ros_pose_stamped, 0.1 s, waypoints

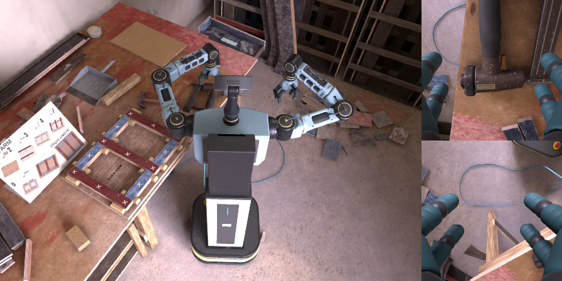R 333 -281 1062, -1 0 -100, -34 94 1, 63, tips 19 -40 131, 19 39 131, -19 40 131, -19 -39 131. L 524 104 964, 0 0 -100, 28 96 0, 96, tips 19 56 131, 19 -57 131, -19 -57 131, -19 57 131. Base. Camera -905 43 2382, 59 3 -81, 3 -100 -1
right_pose: {position: {x: 0.3334, y: -0.2806, z: 1.0616}, orientation: {x: 0.174, y: -0.985, z: -0.002, w: 0.002}}
right_gripper: {position: 0.0629}
right_thumb: {thumb_x: 0.0190, thumb_y: -0.0397, thumb_z: 0.1306}
right_index: {index_x: 0.0186, index_y: 0.0394, index_z: 0.1309}
right_middle: {middle_x: -0.0186, middle_y: 0.0398, middle_z: 0.1309}
right_ring: {ring_x: -0.0186, ring_y: -0.0393, ring_z: 0.1306}
left_pose: {position: {x: 0.5238, y: 0.1037, z: 0.9642}, orientation: {x: -0.140, y: -0.990, z: 0.002, w: 0.001}}
left_gripper: {position: 0.0965}
left_thumb: {thumb_x: 0.0186, thumb_y: 0.0558, thumb_z: 0.1314}
left_index: {index_x: 0.0186, index_y: -0.0568, index_z: 0.1315}
left_middle: {middle_x: -0.0186, middle_y: -0.0568, middle_z: 0.1315}
left_ring: {ring_x: -0.0186, ring_y: 0.0568, ring_z: 0.1315}
base: {forward: 0.0000, left: 0.0000, turn_left: 0.000}

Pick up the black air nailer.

right_pose: {position: {x: 0.3336, y: -0.2797, z: 1.0618}, orientation: {x: 0.174, y: -0.985, z: -0.002, w: 0.003}}
right_gripper: {position: 0.0639}
right_thumb: {thumb_x: 0.0189, thumb_y: -0.0404, thumb_z: 0.1306}
right_index: {index_x: 0.0186, index_y: 0.0405, index_z: 0.1309}
right_middle: {middle_x: -0.0186, middle_y: 0.0404, middle_z: 0.1309}
right_ring: {ring_x: -0.0186, ring_y: -0.0396, ring_z: 0.1306}
left_pose: {position: {x: 0.5241, y: 0.1048, z: 0.9284}, orientation: {x: -0.137, y: -0.991, z: 0.003, w: 0.002}}
left_gripper: {position: 0.0659}
left_thumb: {thumb_x: 0.0186, thumb_y: 0.0407, thumb_z: 0.1315}
left_index: {index_x: 0.0186, index_y: -0.0387, index_z: 0.1315}
left_middle: {middle_x: -0.0186, middle_y: -0.0387, middle_z: 0.1315}
left_ring: {ring_x: -0.0186, ring_y: 0.0387, ring_z: 0.1315}
base: {forward: 0.0000, left: 0.0000, turn_left: -0.001}
